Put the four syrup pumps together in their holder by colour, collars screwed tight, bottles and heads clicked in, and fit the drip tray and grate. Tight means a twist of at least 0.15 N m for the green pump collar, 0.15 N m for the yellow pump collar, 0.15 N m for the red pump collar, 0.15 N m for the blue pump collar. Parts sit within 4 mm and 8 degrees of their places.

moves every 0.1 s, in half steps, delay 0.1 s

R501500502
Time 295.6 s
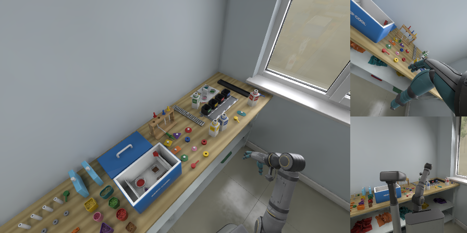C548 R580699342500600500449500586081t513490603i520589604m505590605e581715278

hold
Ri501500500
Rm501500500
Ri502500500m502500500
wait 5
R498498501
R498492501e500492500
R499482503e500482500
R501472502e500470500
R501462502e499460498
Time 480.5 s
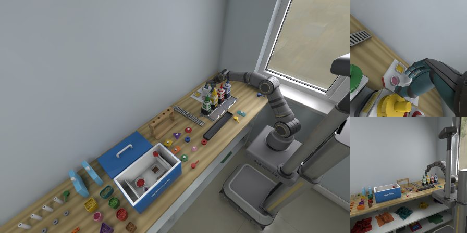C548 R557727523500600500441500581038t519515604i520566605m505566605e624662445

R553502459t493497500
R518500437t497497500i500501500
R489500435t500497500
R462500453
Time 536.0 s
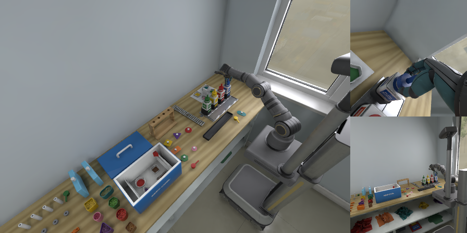C548 R596728543500600500569500573030t512518604i521559605m506561605e622678456

R500498500500520500500
R500498500501530502500
R502498495501530502500e448602506
R504498494501522502500t507521495
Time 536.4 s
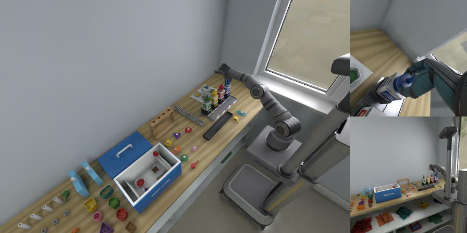C548 R596728543500600500575500566030t511517604i521559605m506561605e621685458

R504498494500510500500e482546499
R504498494
hold
hold
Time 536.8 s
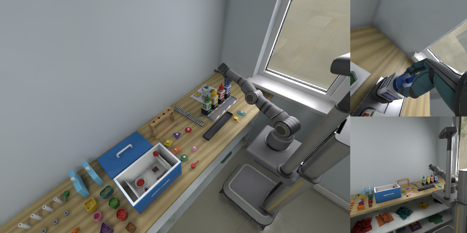C548 R596728543499600501581500559030t512517604i521559605m506561605e616695458

Rt508521494i497489497
Rt505513498i498493499m499493498
R501500497t500502500i500499500m500499500e508482499
Rt499499500i500501500m500501500e510474498
R501500497t500498500i500501500m501502500
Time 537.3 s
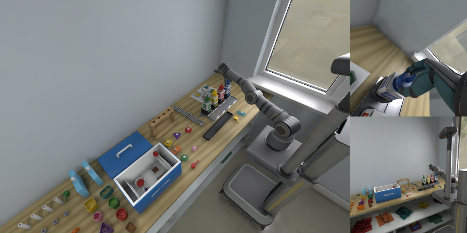C548 R596728543500600500581500559032t512517605i522561606m506562605e616695458

R500500500500496500500t500498500i499501500m500502500
R501500502500482500500t500497500i499502500m500503500
R501498502500468500500t500495500i499505500m500505500
R502496499500460500500t501497500i499505500m500503500
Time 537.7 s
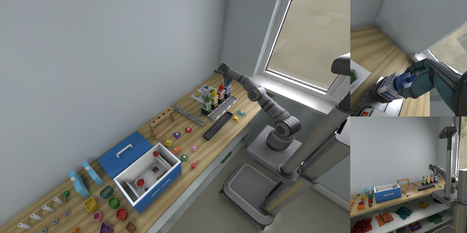C548 R596728543500600500577500563037t512514605i522563606m506565606e619688458

R500496500500456500500i499503500
R498496501500450500500m499500500
R498498501500430500500
R500498500498410501500
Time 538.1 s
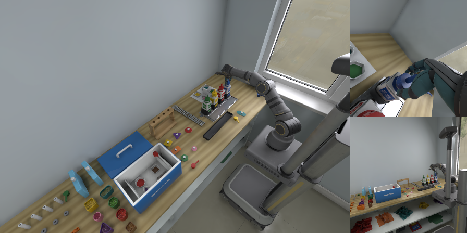C548 R596727543500600500556500583043t513512605i521567606m506567606e627674456

R500498500498396501500
R500498500500392500500
R498498501501390502500
R498498501501390502500
